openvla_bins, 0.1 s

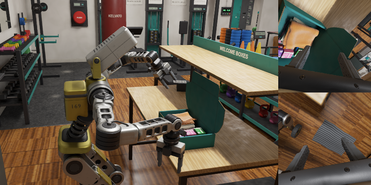R 130 320 1127, -2 94 33, 85 19 -48, 80. L 199 -60 1639, 59 74 33, 64 -67 37, 70. Base. Camera 750, 2 -94 -33

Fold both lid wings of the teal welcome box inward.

128 128 128 128 128 128 187 135 122 136 133 139 130 163 128 128 128
